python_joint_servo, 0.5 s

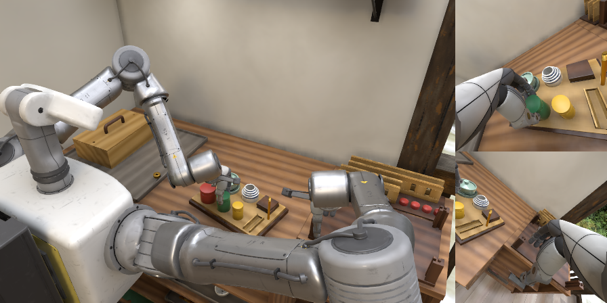R joints 42 121 -56 122 -82 32 -162, 446 -442 176, 0 0 -100, 100 9 0, 70, tips 12 8 134, 25 94 136, 6 94 135, -11 94 131. L joints 115 15 -109 120 68 -77 150, 503 -115 83, 2 0 -100, -96 -28 -2, 37, tips 14 -24 134, 26 -76 135, 7 -77 135, -12 -47 60. Torso joints 643. Base. Camera -247 -572 866, 71 41 -57, 49 -87 -2
right.servo_j([0.736, 2.120, -0.980, 2.136, -1.439, 0.553, -2.827])
right.gripper.move(0.070)
right.move_thumb(0.012, 0.008, 0.134)
right.move_index(0.025, 0.094, 0.136)
right.move_middle(0.006, 0.094, 0.135)
right.move_ring(-0.011, 0.094, 0.131)
left.servo_j([2.012, 0.255, -1.906, 2.089, 1.190, -1.341, 2.614])
left.gripper.move(0.037)
left.move_thumb(0.014, -0.024, 0.134)
left.move_index(0.026, -0.076, 0.135)
left.move_middle(0.007, -0.077, 0.135)
left.move_ring(-0.012, -0.047, 0.060)
torso.move(0.643)
base.move(0.000, 0.000, 0.000)

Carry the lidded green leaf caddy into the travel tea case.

right.move_thumb(0.011, 0.007, 0.134)
right.move_middle(0.006, 0.093, 0.135)
left.servo_j([2.004, 0.249, -1.911, 2.087, 1.180, -1.342, 2.621])
left.gripper.move(0.022)
left.move_thumb(0.014, -0.044, 0.129)
left.move_index(0.024, -0.065, 0.132)
left.move_middle(0.007, -0.068, 0.132)
